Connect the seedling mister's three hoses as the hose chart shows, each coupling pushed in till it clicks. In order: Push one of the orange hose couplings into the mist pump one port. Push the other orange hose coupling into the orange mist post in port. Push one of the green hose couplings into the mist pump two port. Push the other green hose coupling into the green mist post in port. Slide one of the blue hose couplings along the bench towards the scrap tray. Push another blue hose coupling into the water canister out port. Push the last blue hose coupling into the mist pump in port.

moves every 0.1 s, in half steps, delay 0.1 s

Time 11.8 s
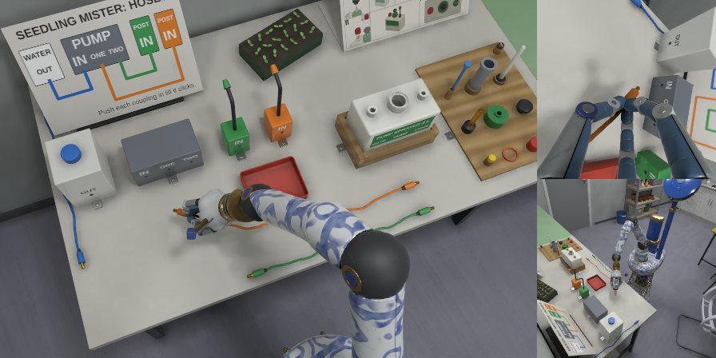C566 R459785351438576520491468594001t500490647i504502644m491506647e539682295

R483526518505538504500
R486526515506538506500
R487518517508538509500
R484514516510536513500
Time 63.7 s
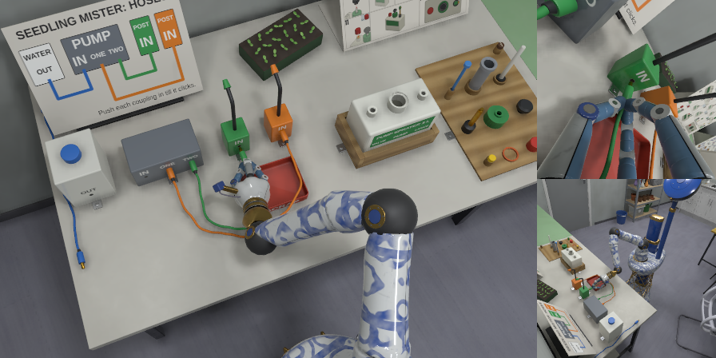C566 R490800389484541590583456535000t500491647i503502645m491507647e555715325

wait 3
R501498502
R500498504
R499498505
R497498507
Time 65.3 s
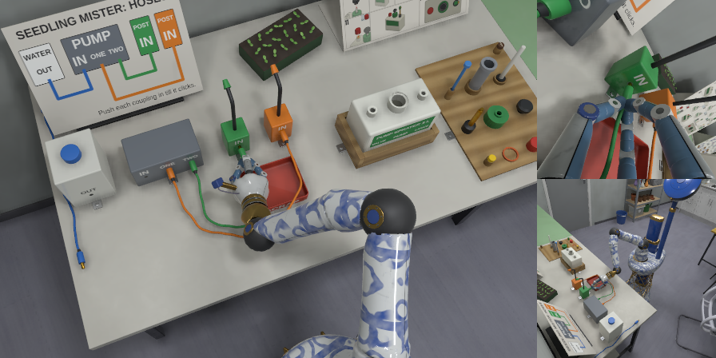C566 R490800392485541590583456535000t500491647i502502644m491507647e555715326

R498500504
R497500507501498502500
R499500510508488502500
R500500512517478501500
R501502513523472503500
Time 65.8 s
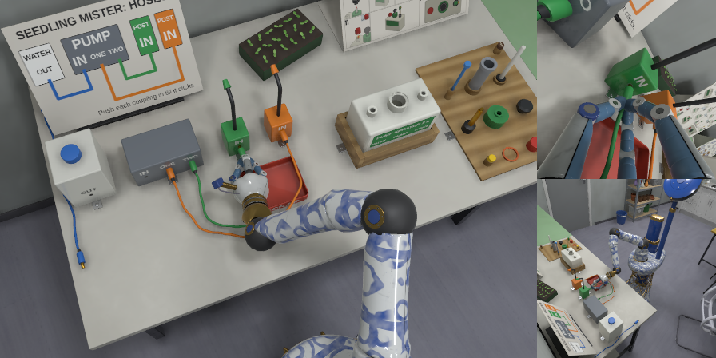C566 R489799392481539590582456536000t500491647i502502644m491507647e556716326

R500502512522474505500
R497502514514482503500
R494502518
R491500520
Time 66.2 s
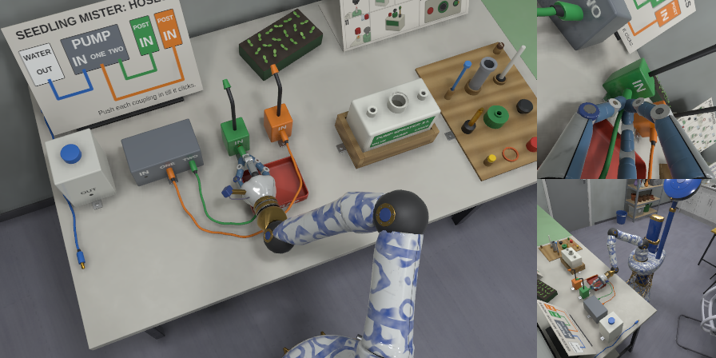C566 R489800393466527590576452543000t500492647i502502644m491507647e562720327

R492500521t500508496i497497498m509492495
R488498523
R488498526
R486500527
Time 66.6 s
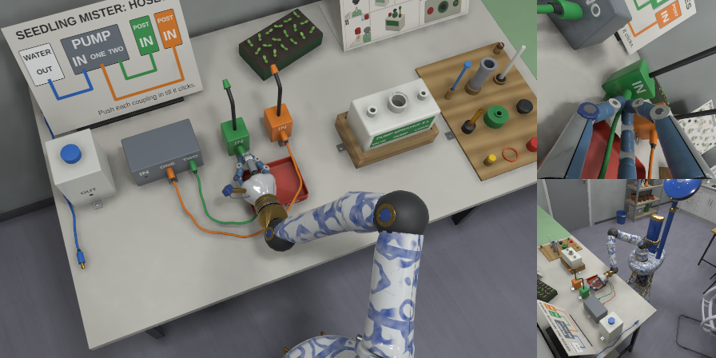C566 R489800394466527590576452544000t500491647i501502644m491506646e562720327

R489500525
R488500526
hold
hold
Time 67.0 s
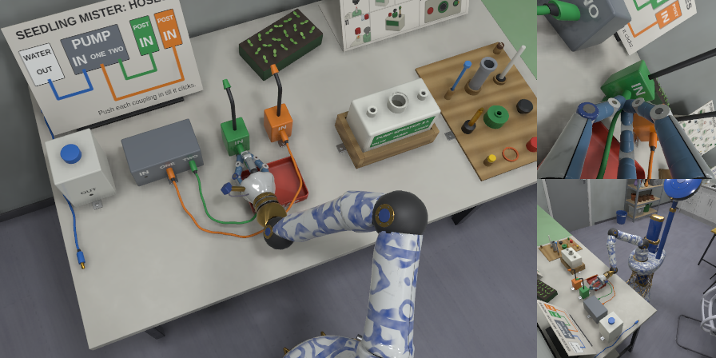C566 R489799395466528590576452544000t500490647i501501643m491506645e561720327

R495502508
R501502495
R504502488e513508502
R504500488i497498498m509494495e510504501
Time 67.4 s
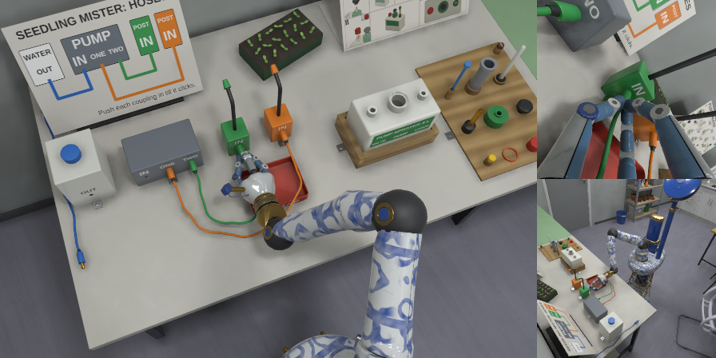C566 R489799395465527590576452544000t500490648i502501644m491506646e561720327

R505498492495500499500t500504497i501500500m505496497
R502496496485500495500t500496499i508504502m497500499
R501492497478500490500t500491499i513507502m492503500
R501490497475500489500t500491499i513507502m492504500
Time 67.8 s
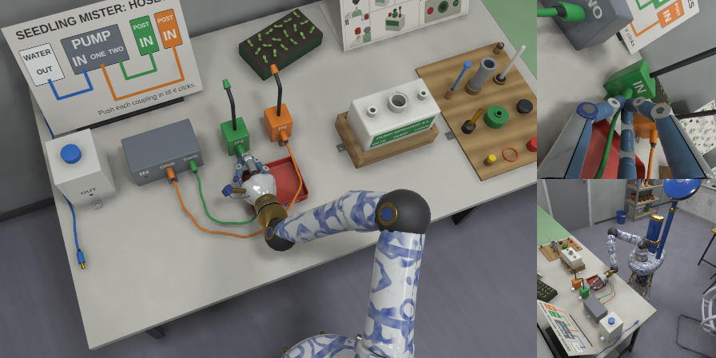C566 R489799393466531589575453546001t500489647i504502644m491506646e562718326

R501488497482500494500t500493500
R500484496492500498500t500497500
R498476492
R492470486
